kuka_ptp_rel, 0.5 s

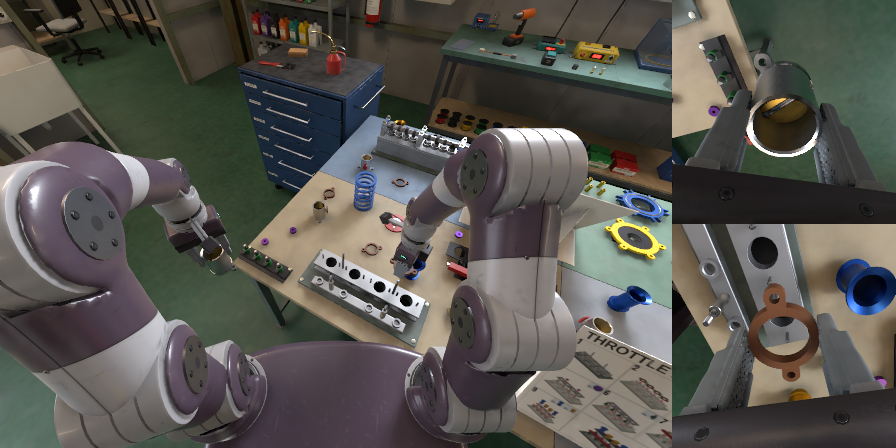R joints 0 17 17 121 -1 26 126, 366 -189 968, -1 -1 -100, 82 -57 -1, 52. L joints 19 -4 16 119 -1 50 15, 328 281 1093, -1 1 -100, -54 84 1, 50. Torso joints 734. Base. Head 0 52. Camera 17 1 1603, 61 0 -79, 0 -100 0

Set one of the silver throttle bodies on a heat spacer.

R: PTP_REL {A1 -15.53, A2 9.01, A3 -1.85, A4 -11.65, A5 -0.27, A6 4.39, A7 11.55}
R: GRIP(42.3)
L: PTP_REL {A1 0.07, A2 -0.20, A3 0.04, A4 0.21, A5 -0.01, A6 -0.07, A7 -0.07}
L: GRIP(40.4)
